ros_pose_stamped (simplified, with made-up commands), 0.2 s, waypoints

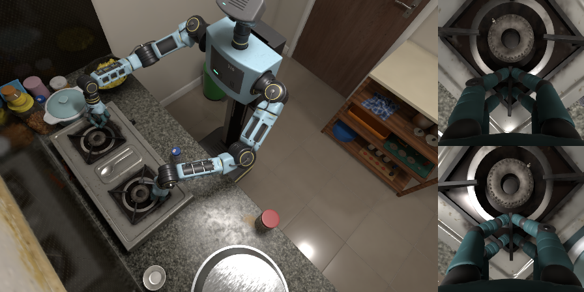R 637 -315 966, 22 19 -96, 68 -74 1, 0, tips 19 -8 130, 19 8 130, -19 8 128, -19 -8 128. L 637 149 964, 26 -20 -94, -67 -74 -3, 0, tips 19 7 131, 19 -9 131, -19 -9 130, -19 6 130. Base. Camera 699 511 2038, -35 -29 -89, -74 67 7
right_pose: {position: {x: 0.6370, y: -0.3148, z: 0.9655}, orientation: {x: -0.921, y: -0.361, z: -0.136, w: 0.048}}
right_gripper: {position: 0.0000}
right_thumb: {thumb_x: 0.0187, thumb_y: -0.0081, thumb_z: 0.1303}
right_index: {index_x: 0.0186, index_y: 0.0077, index_z: 0.1304}
right_middle: {middle_x: -0.0186, middle_y: 0.0079, middle_z: 0.1283}
right_ring: {ring_x: -0.0186, ring_y: -0.0080, ring_z: 0.1280}
left_pose: {position: {x: 0.6366, y: 0.1494, z: 0.9638}, orientation: {x: 0.919, y: -0.358, z: 0.160, w: 0.046}}
left_gripper: {position: 0.0000}
left_thumb: {thumb_x: 0.0185, thumb_y: 0.0068, thumb_z: 0.1310}
left_index: {index_x: 0.0186, index_y: -0.0092, index_z: 0.1309}
left_middle: {middle_x: -0.0186, middle_y: -0.0091, middle_z: 0.1304}
left_ring: {ring_x: -0.0186, ring_y: 0.0065, ring_z: 0.1298}
base: {forward: 0.0000, left: 0.0000, turn_left: 0.000}

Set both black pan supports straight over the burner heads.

right_pose: {position: {x: 0.6373, y: -0.3150, z: 0.9647}, orientation: {x: -0.920, y: -0.361, z: -0.142, w: 0.051}}
right_gripper: {position: 0.0031}
right_thumb: {thumb_x: 0.0187, thumb_y: -0.0111, thumb_z: 0.1303}
right_index: {index_x: 0.0186, index_y: 0.0109, index_z: 0.1304}
right_middle: {middle_x: -0.0186, middle_y: 0.0110, middle_z: 0.1283}
right_ring: {ring_x: -0.0186, ring_y: -0.0110, ring_z: 0.1280}
left_pose: {position: {x: 0.6374, y: 0.1490, z: 0.9624}, orientation: {x: 0.917, y: -0.357, z: 0.169, w: 0.051}}
left_gripper: {position: 0.0032}
left_thumb: {thumb_x: 0.0185, thumb_y: 0.0098, thumb_z: 0.1310}
left_index: {index_x: 0.0186, index_y: -0.0122, index_z: 0.1309}
left_middle: {middle_x: -0.0186, middle_y: -0.0122, middle_z: 0.1304}
left_ring: {ring_x: -0.0186, ring_y: 0.0095, ring_z: 0.1298}
